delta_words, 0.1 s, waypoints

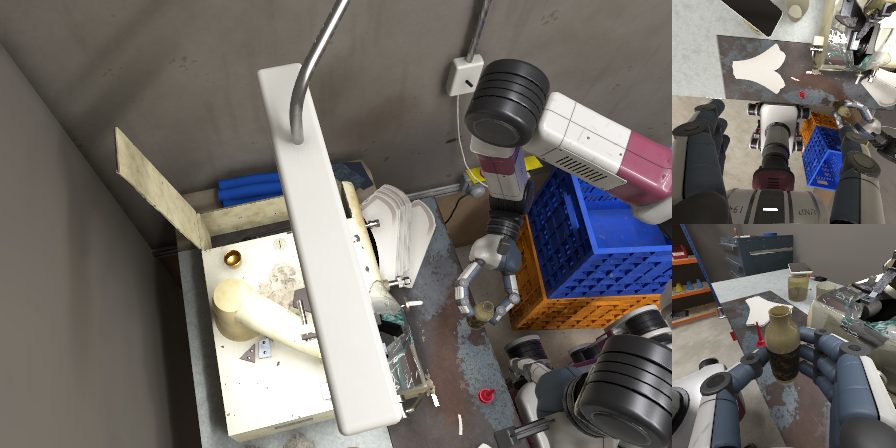R 271 987 318, -29 30 -91, -96 -4 29, 30, tips 0 -25 145, 23 23 146, 0 23 147, -23 23 146. L 252 708 84, 0 100 0, -24 0 97, 126, tips 0 76 145, 23 -74 147, 0 -74 147, -23 -74 147. Camera 1106, 0 89 45, 100 0 0

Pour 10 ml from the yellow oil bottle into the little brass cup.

R left 50 up 57 away 40 tipaway 2 cw 1 tipleft 2 close 14t500512496i500495499m500494498r500495499 L right 0 tipaway 0
